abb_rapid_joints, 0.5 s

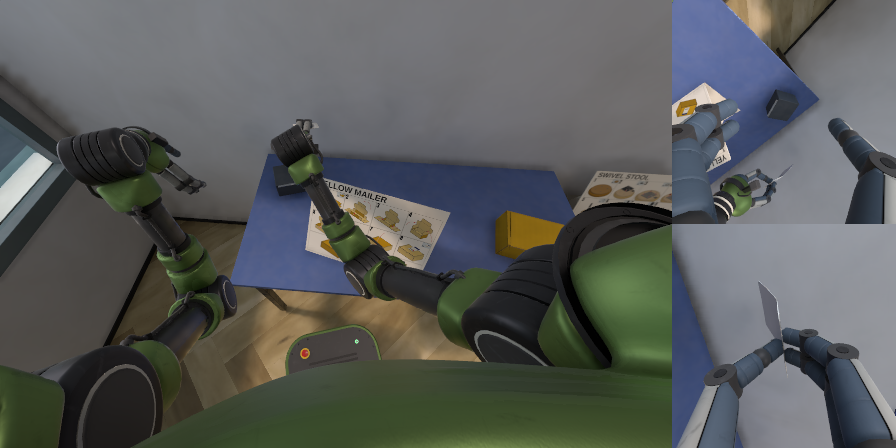R joints -26 26 101 -23 -95 30, 728 -47 346, 95 -23 -21, 20 -4 98, 0, tips 0 -8 145, 12 5 146, -12 5 146. L joints 9 24 134 -1 -100 -159, 575 271 397, 37 -17 -91, 86 42 27, 92, tips 0 55 146, 12 -54 147, -12 -54 147. Torso joints 644. Base. Camera 99 -10 852, 48 -10 -87, -20 -98 0
T_ROB_R: MoveAbsJ [-26.1,26.4,100.6,-23.3,-95.3,30.5], vmax, fine, tool0;
T_ROB_R: g_MoveTo 0.0;
T_ROB_R: Set_thumb [0.0,-7.9,144.6];
T_ROB_R: Set_index [11.5,5.3,146.0];
T_ROB_R: Set_middle [-11.5,5.1,145.9];
T_ROB_L: MoveAbsJ [9.0,24.4,133.7,-0.8,-99.6,-159.2], vmax, fine, tool0;
T_ROB_L: g_MoveTo 91.5;
T_ROB_L: Set_thumb [0.0,54.8,145.7];
T_ROB_L: Set_index [11.5,-53.9,146.8];
T_ROB_L: Set_middle [-11.5,-53.8,146.7];
Set_torso [644.1];
Set_base [0.0,0.0,0.0];

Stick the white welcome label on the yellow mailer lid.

T_ROB_R: MoveAbsJ [-25.7,26.2,101.1,-23.0,-95.4,30.2], vmax, fine, tool0;
T_ROB_R: g_MoveTo 0.3;
T_ROB_R: Set_thumb [0.0,1.2,140.5];
T_ROB_R: Set_index [11.5,-1.2,142.6];
T_ROB_R: Set_middle [-11.5,-1.9,142.9];
T_ROB_L: MoveAbsJ [8.3,24.5,133.9,-1.4,-99.8,-159.1], vmax, fine, tool0;
T_ROB_L: g_MoveTo 91.8;
T_ROB_L: Set_thumb [0.0,55.1,145.7];
T_ROB_L: Set_index [11.5,-53.8,146.5];
T_ROB_L: Set_middle [-11.5,-53.1,146.9];
Set_base [-4.0,-69.8,-6.0];
